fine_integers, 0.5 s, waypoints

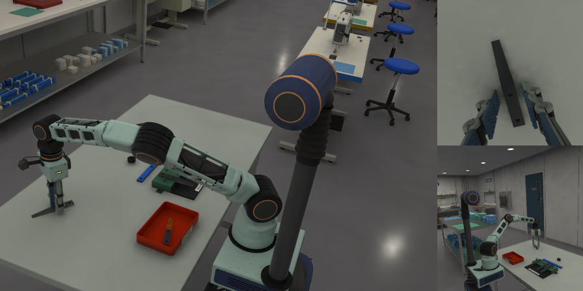R 654 123 883, -1 0 -100, 85 -52 0, 37. Base. Camera -122 1035 1828, 24 -83 -51, -93 -34 12
65415,12301,88290,27396,15374,-117,3653,0,0,0

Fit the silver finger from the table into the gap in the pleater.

65384,12209,88302,27390,15371,-111,123,-8,-14,0
